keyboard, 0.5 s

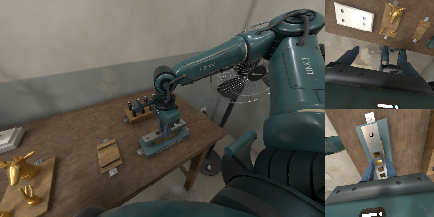R 6 336 291, 1 100 -1, -52 1 86, 30. L -384 106 9, 0 100 0, 86 0 52, 110. Base. Head -31 38. Camera 1197, 0 62 79, 100 0 0

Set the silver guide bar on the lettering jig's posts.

R> f4 z15
